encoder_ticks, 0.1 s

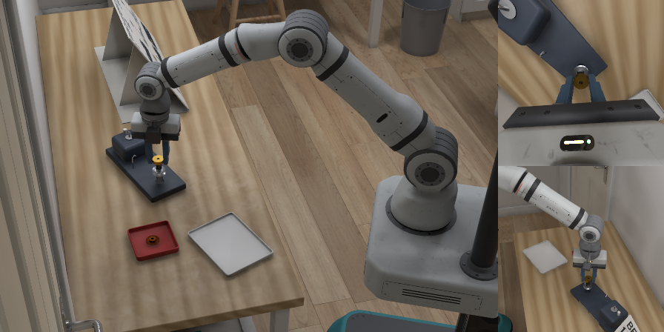R joints 0 43 77 0 59 82, 700 0 93, 0 0 -100, -99 -14 0, 27. Torso joints 437. Camera 166 1500 1356, 16 -76 -63, -98 -21 1
2049,2540,2929,2049,2721,2976,27,437

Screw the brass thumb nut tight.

2048,2540,2928,2049,2722,3113,42,437
